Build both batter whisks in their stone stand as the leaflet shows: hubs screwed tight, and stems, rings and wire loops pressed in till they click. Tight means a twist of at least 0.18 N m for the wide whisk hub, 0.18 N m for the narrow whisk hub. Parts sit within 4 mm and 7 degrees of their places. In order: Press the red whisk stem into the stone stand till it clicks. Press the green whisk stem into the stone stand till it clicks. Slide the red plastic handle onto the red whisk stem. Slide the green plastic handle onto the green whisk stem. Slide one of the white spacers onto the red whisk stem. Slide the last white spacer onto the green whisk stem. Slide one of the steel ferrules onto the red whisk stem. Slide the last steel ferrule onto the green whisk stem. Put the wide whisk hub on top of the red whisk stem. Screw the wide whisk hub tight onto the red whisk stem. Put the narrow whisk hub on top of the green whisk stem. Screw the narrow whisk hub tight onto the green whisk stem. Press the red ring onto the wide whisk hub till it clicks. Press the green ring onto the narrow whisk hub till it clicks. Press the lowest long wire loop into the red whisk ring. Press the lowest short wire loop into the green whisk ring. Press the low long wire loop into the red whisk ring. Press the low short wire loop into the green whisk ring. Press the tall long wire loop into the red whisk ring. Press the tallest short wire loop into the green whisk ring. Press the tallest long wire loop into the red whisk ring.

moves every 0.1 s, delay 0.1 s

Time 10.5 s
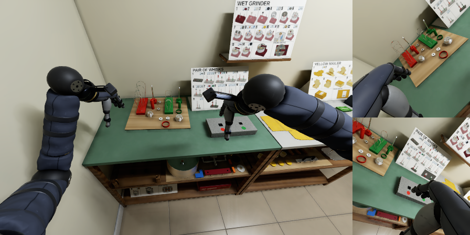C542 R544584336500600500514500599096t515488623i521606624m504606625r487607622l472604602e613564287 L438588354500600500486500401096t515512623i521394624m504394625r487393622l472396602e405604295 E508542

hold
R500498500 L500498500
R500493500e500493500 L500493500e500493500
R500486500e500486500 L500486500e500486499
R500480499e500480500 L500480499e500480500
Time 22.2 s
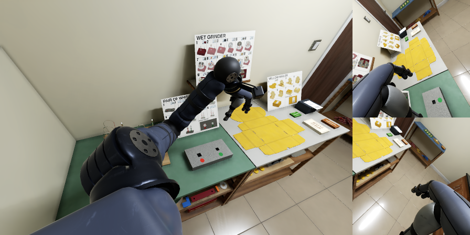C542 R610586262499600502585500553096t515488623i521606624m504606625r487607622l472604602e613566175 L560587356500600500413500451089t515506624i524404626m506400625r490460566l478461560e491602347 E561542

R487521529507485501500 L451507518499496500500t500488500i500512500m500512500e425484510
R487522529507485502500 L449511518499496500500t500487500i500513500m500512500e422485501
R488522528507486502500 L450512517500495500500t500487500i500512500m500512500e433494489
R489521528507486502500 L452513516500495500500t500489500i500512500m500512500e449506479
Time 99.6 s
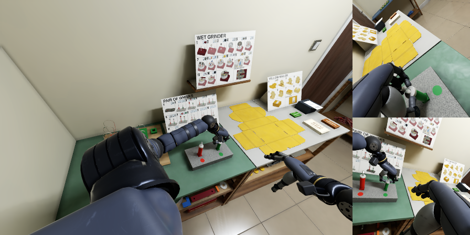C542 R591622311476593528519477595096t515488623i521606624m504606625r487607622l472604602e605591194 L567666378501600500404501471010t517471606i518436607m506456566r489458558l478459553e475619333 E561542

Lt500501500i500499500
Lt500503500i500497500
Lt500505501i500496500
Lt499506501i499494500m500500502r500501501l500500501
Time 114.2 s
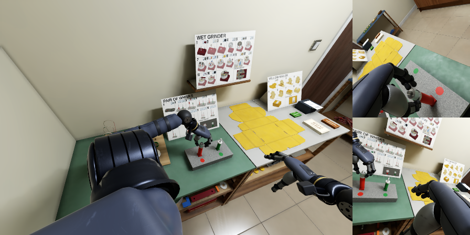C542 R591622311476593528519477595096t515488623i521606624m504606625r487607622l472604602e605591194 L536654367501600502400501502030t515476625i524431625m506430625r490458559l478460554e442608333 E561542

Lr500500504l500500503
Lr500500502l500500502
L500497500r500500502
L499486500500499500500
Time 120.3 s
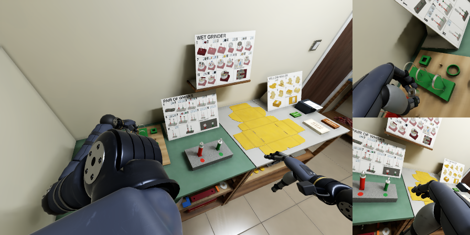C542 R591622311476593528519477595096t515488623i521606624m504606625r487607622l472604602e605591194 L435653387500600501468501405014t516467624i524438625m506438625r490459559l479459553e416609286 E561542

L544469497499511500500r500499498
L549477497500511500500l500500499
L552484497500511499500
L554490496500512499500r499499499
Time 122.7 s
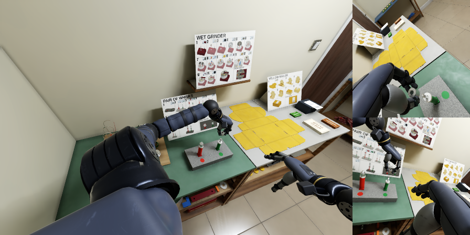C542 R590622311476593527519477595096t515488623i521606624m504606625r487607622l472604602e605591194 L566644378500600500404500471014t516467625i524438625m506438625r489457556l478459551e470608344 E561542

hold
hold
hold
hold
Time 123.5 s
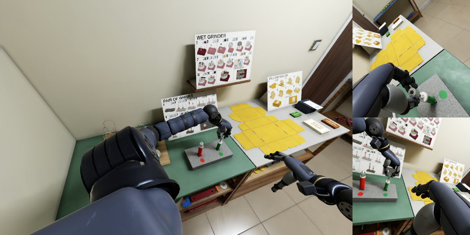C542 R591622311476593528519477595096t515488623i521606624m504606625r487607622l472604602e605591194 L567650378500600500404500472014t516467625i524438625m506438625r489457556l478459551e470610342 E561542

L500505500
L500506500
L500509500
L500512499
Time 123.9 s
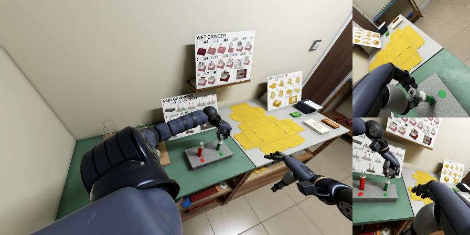C542 R591622311476593528519477595096t515488623i521606624m504606625r487607622l472604602e605591194 L567652378500600500404500472014t516467625i524438625m506438625r489457556l478459551e470610342 E561542

L500512499
L500510500
L500508500
L500506499
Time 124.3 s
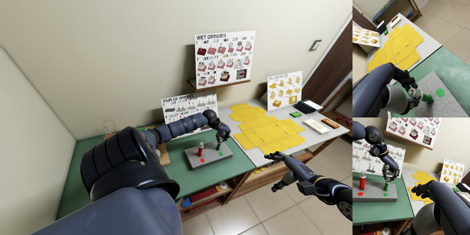C542 R591622311476593528519477595096t515488623i521606624m504606625r487607622l472604602e605591194 L567657378500600500404500472014t516467625i524438625m506438625r489457556l478459551e471612340 E561542

hold
hold
hold
Lt500496499i499502499m500503499
Lt501500500i500501500m500501500
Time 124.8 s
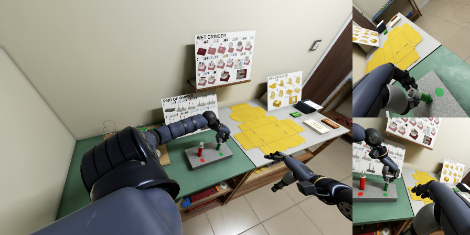C542 R591622311476593527519477595096t515488623i521606624m504606625r487607622l472604602e605591194 L567659377500600500404500472014t515467625i524438625m506438625r489457556l478459551e471612340 E561542

Lt500502500i500498500m500498500
Lt500502500i500497500m500497500
Lt500503500i500496500m500496500
Lt500508500i500492500m500492500r500501502l500501501
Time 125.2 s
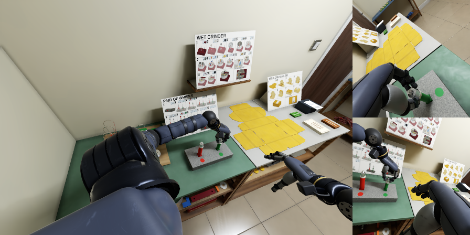C542 R591622311476593528519477595096t515488623i521606624m504606625r487607622l472604602e605591194 L567659377500600500404500472019t515469625i524436625m506436626r489457556l478459551e471612340 E561542

Lt500516499i500485500m500485499r500501504l501503503
Lt500517499i500485500m500485499l501502505
Lm500490500r500501506
Lt500506500
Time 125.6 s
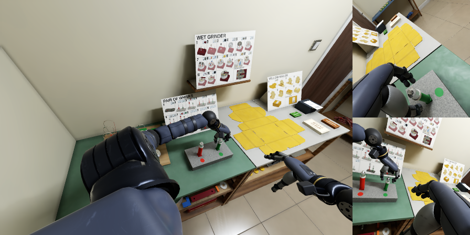C542 R591622311476593528519477595096t515488623i521606624m504606625r487607622l472604602e605591194 L567659377500600500404500472049t515485624i524421625m506420625r490459560l479461555e471612340 E561542

Lr500501505l500500502
Lr500500502
Lr500500502l500500502
hold
Ll501500502
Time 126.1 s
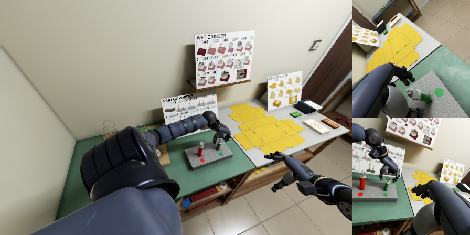C542 R591622311476593528519477595096t515488623i521606624m504606625r487607622l472604602e605591194 L567659377500600500404500472055t515489624i524419625m506418625r490460566l478461558e471612340 E561542

hold
L500492500500499500500
L499478500500498500500
L492466500500494500500e491495504
L480460499500488500500
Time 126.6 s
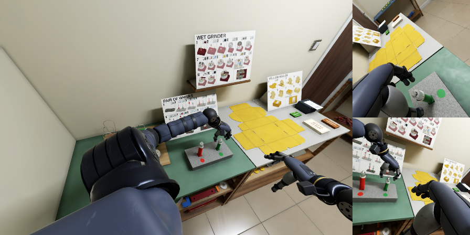C542 R591622311476593527519477595096t515488623i521606624m504606625r487607622l472604602e605591194 L566652377500600500405500469055t515489624i524419625m506418625r490460566l479461559e470611341 E561542

L467466498500484500500
L457479497500482500500
L454492497500481500500
L455499498499481501500
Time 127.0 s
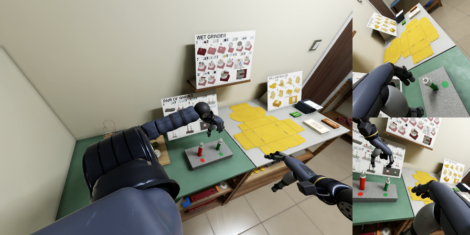C542 R591622311476593528519477595096t515488623i521606624m504606625r487607622l472604602e605590195 L551640377501600501415501447055t515489624i524419625m506418625r490460566l479461559e458608341 E561542

L457504498499481501500e469504479
L459507498500480501500
L460509497500480501500
L460509497500481501500
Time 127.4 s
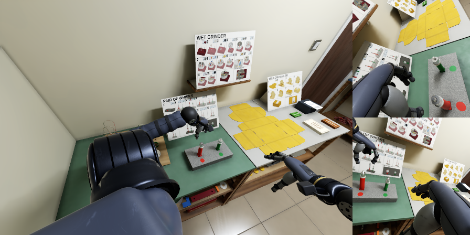C542 R591622311476593528519477595096t515488623i521606624m504606625r487607622l472604602e605591194 L533642376501600500434501425055t515489624i524419625m506418625r490460566l479461559e443610332 E561542

L461510498500481501500
L462511498499481501500
L462511497499481501500
L462510497500481501500
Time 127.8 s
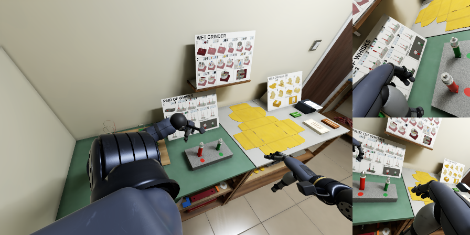C542 R591622311476593528519477595096t515488623i521606624m504606625r487607622l472604602e605591194 L516646375501600500458500409055t515489624i524419625m506418625r490460566l479461559e435613320 E561542

L462510498500481501500
L462511498500481500500
L461512497500481500500
L461513497500481501500e492504473
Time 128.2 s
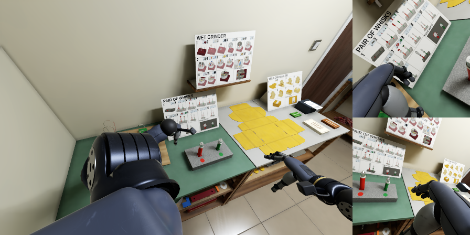C542 R591622311476593528519477595096t515488623i521606624m504606625r487607622l472604602e605591194 L499650374501600500486500401055t515489624i524419625m506418625r490460566l479461559e429616307 E561542

L460515497500481501500e493502474
L458517498500481501500e494502472
L458522497500481500500e497503471
L459529497500481500500
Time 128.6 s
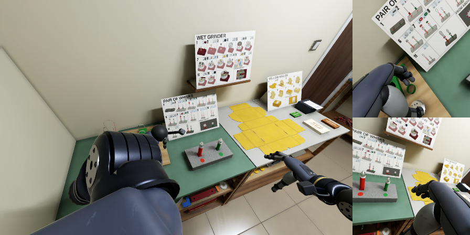C542 R591622311476593528519477595096t515488623i521606624m504606625r487607622l472604602e605591194 L481657373501600500515500401055t515489624i524419625m506418625r490460566l479461559e426617294 E561542

L467534498500485501500
L482534499500490501500
L493526500500495500500
L499512500500498500500
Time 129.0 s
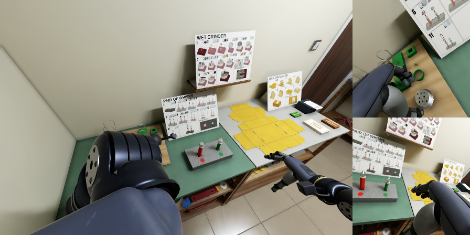C542 R591622311476593528519477595096t515488623i521606624m504606625r487607622l472604602e605591195 L469671372500600500535500406055t515489624i524419625m506418625r490460566l479461559e428620284 E561542

hold
hold
hold
L500500500
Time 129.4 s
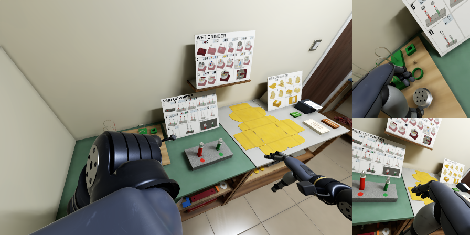C542 R591622311476593528519477595096t515488623i521606624m504606625r487607622l472604602e605591195 L469673372500600500536500407055t515489624i524419625m506418625r490460566l479461559e429621283 E561542

L500502500
L500511500
L501519500
L501520500e503502500
L500515500
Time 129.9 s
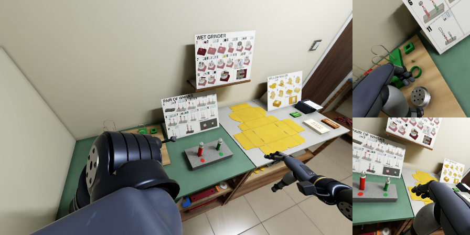C542 R591622311476593528519477595096t515488623i521606624m504606625r487607622l472604602e605591195 L469677372500600500535500406055t515489624i524419625m506418625r490460566l479461559e430622283 E561542

L499508500
hold
hold
hold
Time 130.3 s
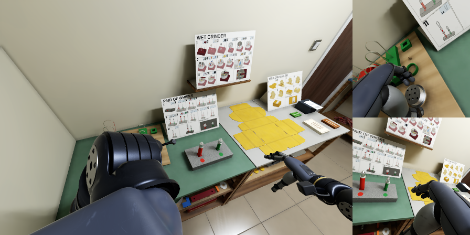C542 R591622311476593528519477595096t515488623i521606624m504606625r487607622l472604602e605591195 L469682372500600500535500406055t515489624i524419625m506418625r490460566l479461559e431622283 E561542

Lt500495500i500505500m500505500
L500500500
Lt500495500i500505500m500505500
Lt500496500i500505500m500505500
Lt500496500i500505500m500505500
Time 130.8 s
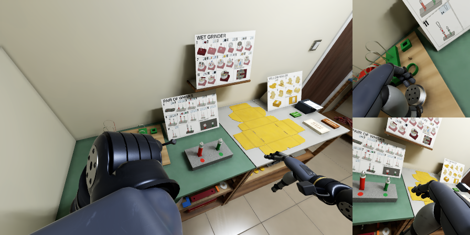C542 R591622311476593528519477595096t515488623i521606624m504606625r487607622l472604602e605591194 L469682372500600500535500406046t515484624i524423625m506423625r490460566l479461559e431622283 E561542

Lt500496500i500505500m500505500
Lt500496500i500505500m500505500
Lt500501500i500505500m500505500
Lt499500500i499500500m500501500
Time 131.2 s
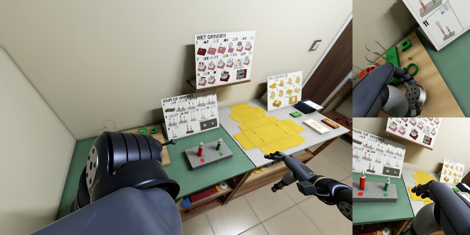C542 R591622311476593528519477595096t515488623i521606624m504606625r487607622l472604602e605591195 L469682372500600500535500406037t515481625i524429625m506428626r490460566l479461559e431622283 E561542

Lt500493499i499502500m500503499r500500499l500500499
Lt501484497i499504499m500505498r500500497l500500498
Lt501480496i499507498m500507497l501500497
L501495500500501500500t501482496i499508498m500508497r500500497
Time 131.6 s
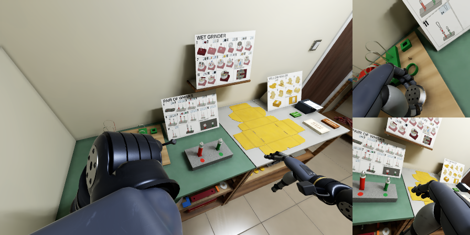C542 R591622311476593528519477595096t515488623i521606624m504606625r487607622l472604602e605591195 L469681372500600500535500406036t515480624i524430626m506430626r490460565l479461558e431622283 E561542

L504485500500503500500t501482496i499509498m500510497r500500497l501499497
L511475499500508500500
L522470498500513500500r500500497l500500498
L528471498500516500500r500499497l500500498
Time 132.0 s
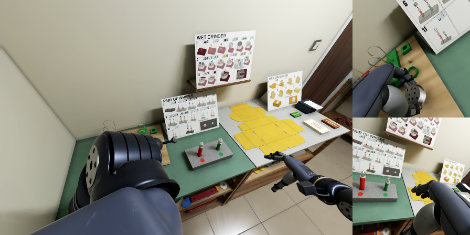C542 R591622310476593527519477595096t515488623i521606624m504606625r487607622l472604602e605591194 L472676372500600500530500405034t515479624i524430625m506430625r490460561l479460555e429621284 E561542

L529474498500517500500
L529477498500518500500r500499497l500499498e490490520
L528478498500518500500
L527479498500518499500
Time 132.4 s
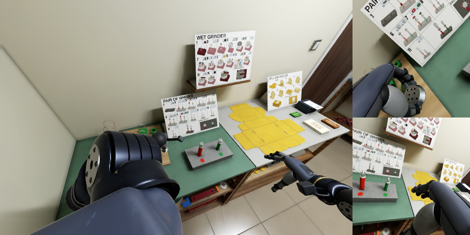C542 R591622311476593528519477595096t515488623i521606624m504606625r487607622l472604602e605591194 L484664371500600500505500400034t515479624i524431625m506430626r490459558l479460553e425617291 E561542

L526481498500518499500r500499498l500499499
L526481498500518500500
L526482498500518500500
L526482498500518499500
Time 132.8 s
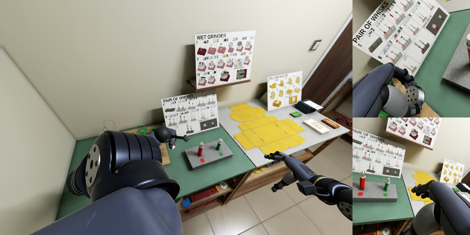C542 R591622311476593528519477595096t515488623i521606624m504606625r487607622l472604602e605590195 L496655370500600500477500403033t515479624i524433625m506429626r490458556l478459551e423613301 E561542

L526482498500518499500
L526482498500518500500
L527482498500518500500e503485531
L528482498500517500500
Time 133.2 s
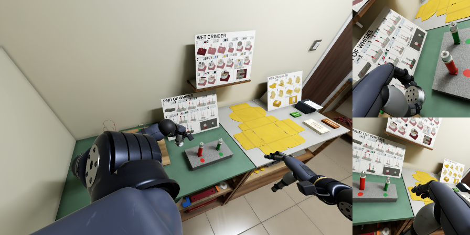C542 R591622311476593528519477595096t515488623i521606624m504606625r487607622l472604602e605590194 L507648369500600500452500413033t515479624i524433625m506429626r490458556l478459551e423608312 E561542

L529482499500517500500
L530481498499518499500
L532481498499518499500
L536483497500518499500
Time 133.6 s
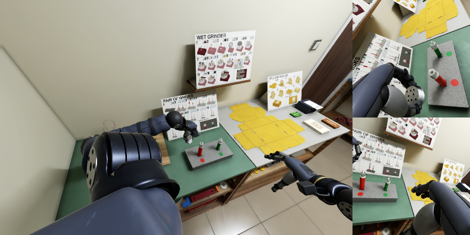C542 R591622311476593527519477595096t515488623i521606624m504606625r487607622l472604602e605590194 L520640368500600500430500429033t515479624i524433625m506429626r490458556l478459551e427601326 E561542

L540487497500517499500
L532498498500512500500
L515512499500506500500
L503516499
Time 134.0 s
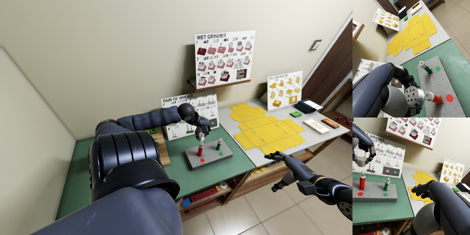C542 R591622310476593527519477595096t515488623i521606624m504606625r487607622l472604602e605590194 L535635367500600500415500447033t515479624i524433625m506429626r490458556l478459551e436596339 E561542

L499509499t500483496i499505499m500511496r500499500
hold
hold
hold
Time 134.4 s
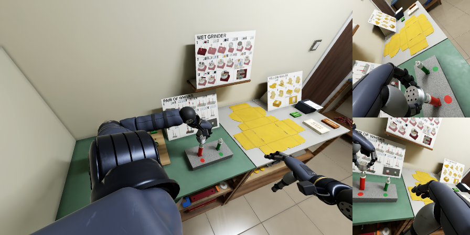C542 R591622311476593528519477595096t515488623i521606624m504606625r487607622l472604602e605590194 L537640367500600500414500449033t515479624i523432625m506429626r490457556l478459551e437598338 E561542

L503501498503499500500
L504501496505499500500
L503501497
L501501499502500500500
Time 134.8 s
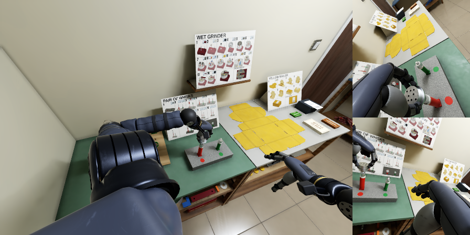C542 R591622310476593527519477595096t515488623i521606624m504606625r487607622l472604602e605590194 L537640367500600503415502448033t515479624i523432625m506429626r490457556l478459551e437599338 E561542

L500502500
L500502499
L500503500
L500504500
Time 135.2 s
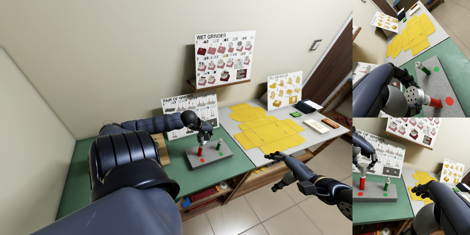C542 R591622311476593527519477595096t515488623i521606624m504606625r487607622l472604602e605590194 L538641366500600505415503448033t515479624i523432625m506429626r490457556l478459551e438600337 E561542

L500506500
L500506500500502500500
L500503500500514500500
L500502500500528501500
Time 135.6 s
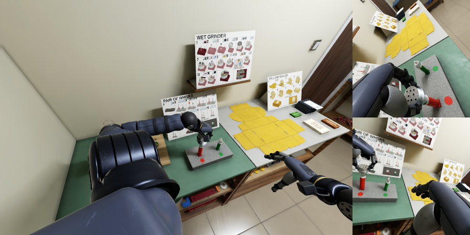C542 R591622311476593528519477595096t515488623i521606624m504606625r487607622l472604602e605590195 L538643366500600505414503449033t515479624i523433625m506430625r490457556l478459551e438600337 E561542

L500502500500534501500
L500501501499532500500
L500501502499520499500
L501501502500508499500
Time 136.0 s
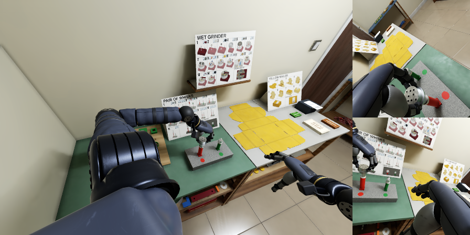C542 R591622311476593528519477595096t515488623i521606624m504606625r487607622l472604602e606590195 L538643366501600505400501491033t516480624i523433625m506430625r490457556l478459551e437586346 E561542

hold
L501501501
L501501501500499500500t498486497i500503499m500507498
L502501501499493500500t499495500i500501500m500502500
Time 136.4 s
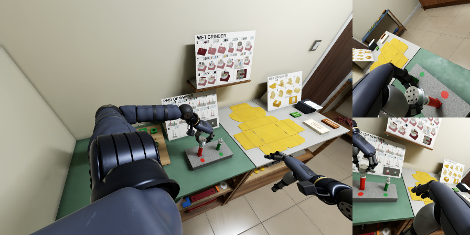C542 R591622311476593528519477595096t515488623i521606624m504606625r487607622l472604602e605590195 L538643366502600505400502498033t517480624i523433625m506431625r490457556l478459551e437584347 E561542

L502501501499486500500t500501500i500499500m500499500
L502501502499483500500t501502500i500497500m500498500
L502501502499483500500t501502500i500496500m500496500
L503500502500483500500t501503500i500495500m500495500
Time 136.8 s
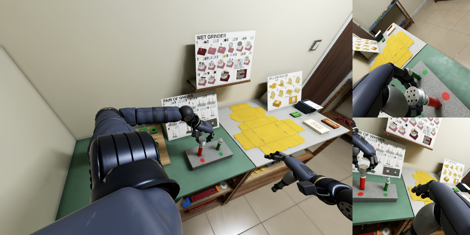C542 R591622311476593528519477595096t515488623i521606624m504606625r487607622l472604602e605590195 L538644367501600503402502481037t516483624i524432625m506430625r490457556l478459551e436587345 E561542

L503500502500483500500t500510499i500486500m500487500r500502503l500500503
L502500501499483500500t499520499i500478500m500480500r500502506l500501503
L502500502499483500500t498519499r500501504l501502506
L502499503499483500500t499508500i500489500r500500502
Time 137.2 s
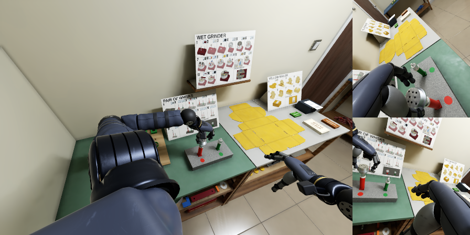C542 R591622311476593527519477595096t515488623i521606624m504606625r487607622l472604602e605590195 L539644367500600502410501456061t517494624i524418625m506417625r490459559l478459553e438595341 E561542

L502499503499484500500t499498500r500500502l500500503
L501500504500484500500l500500502
L501500505500483500500r500500502l500500502
L500500504499483500500r500500502
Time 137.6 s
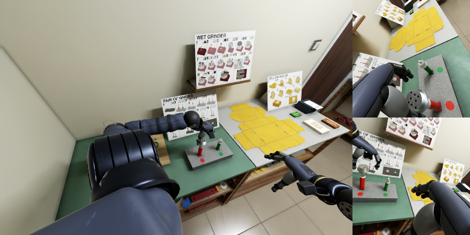C542 R591622311476593527519477595096t515488623i521606624m504606625r487607622l472604602e605590194 L539643369500600501424501435079t515501624i524407625m506407625r490459562l478460558e441602338 E561542

L500500506499484500500r500500502
L497500511500489500500r500500502
L495500516500494500500
L498500517500497500500r500501501
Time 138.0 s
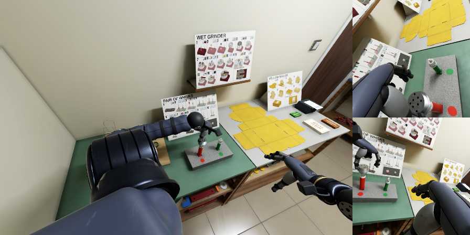C542 R591622311476593528519477595096t515488623i521606624m504606625r487607622l472604602e605590195 L539644372500600500440500420079t515501624i524407625m506407625r490459565l478461559e445607336 E561542

L504500516500498500500t500497501r500501501
L508500514t501495501
L511499511t504493501
L513499507t507491502
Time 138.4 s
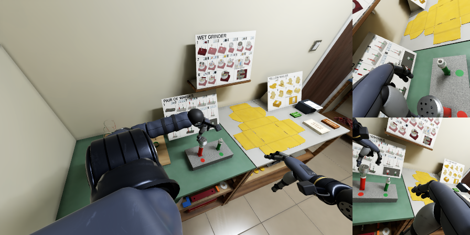C542 R591622311476593528519477595096t515488623i521606624m504606625r487607622l472604602e606590195 L539644379500600500443500418084t510505623i524407625m506407625r490460566l478461559e448607338 E561542

L514499503t510491502
L515500498t512494502
L514501493t513498501
L512501489t514502500
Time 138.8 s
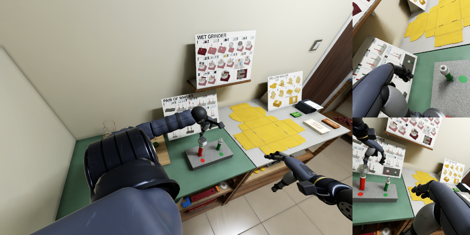C542 R591622310476593527519477595096t515488623i521606624m504606625r487607622l472604602e606590194 L544643381500600500443500418072t508494624i524407625m506407625r490460566l478461559e453607339 E561542

L509501487t511508500
L504501486t506510499
L500501486t502511499
L495501487t498509499
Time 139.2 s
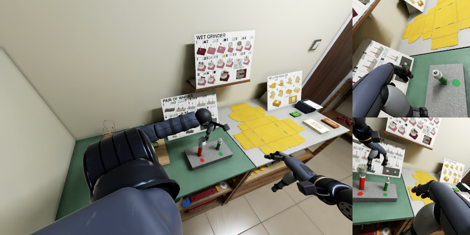C542 R590622311476593527519477595096t515488623i521606624m504606625r487607622l472604602e605590194 L547643377500600500444500417072t523494625i524407625m506407625r490460566l478461559e455609339 E561542

L493500489t495508499
L490500493t494505499
L489500496t492503499
L488500500t492501500
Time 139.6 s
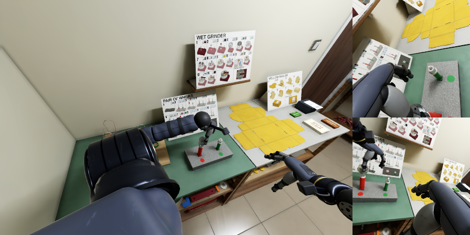C542 R591622311476593528519477595096t515488623i521606624m504606625r487607622l472604602e605590195 L545644373501600500444500417081t522503624i524407625m506407625r490460566l478461559e452610337 E561542

L488500504t492499500
L490500508t493496501
L493500511t493494501
L496500513t494492501
